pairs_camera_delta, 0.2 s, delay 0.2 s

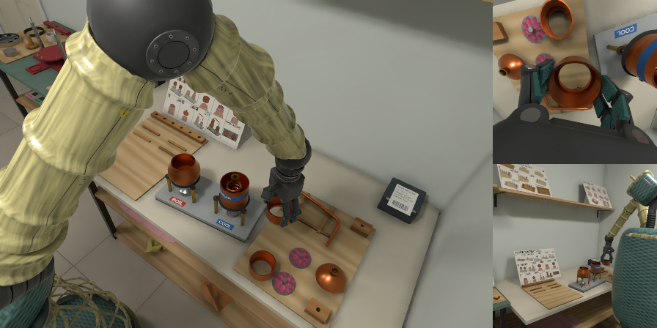R 97 127 898, -4 68 73, -46 -66 59, 78. Base. Camera 913, 5 -69 -72

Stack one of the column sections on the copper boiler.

position x=-47 y=-74 z=-33 rotation rx=-0.4 ry=-0.2 rz=+0.2 grip=-10 | base forward=+0 left=+0 turn_left=+0.0
